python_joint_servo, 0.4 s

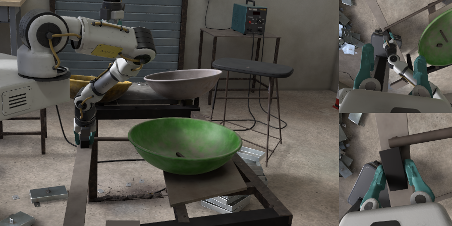R joints 30 95 46 108 40 -35 63, 401 -2 15, 28 29 -91, 71 -70 0, 29. L joints 13 55 66 73 131 -81 -131, 518 -21 374, 0 0 -100, 0 -100 0, 72. Torso joints 609. Camera -719 -1024 620, 81 49 -31, 53 -84 6
right.servo_j([0.521, 1.656, 0.799, 1.878, 0.696, -0.619, 1.101])
right.gripper.move(0.029)
left.servo_j([0.222, 0.957, 1.148, 1.268, 2.286, -1.421, -2.286])
left.gripper.move(0.072)
torso.move(0.609)

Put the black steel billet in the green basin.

right.servo_j([0.535, 1.591, 0.823, 1.943, 0.742, -0.633, 1.098])
right.gripper.move(0.000)
left.servo_j([0.224, 0.956, 1.149, 1.271, 2.287, -1.420, -2.285])
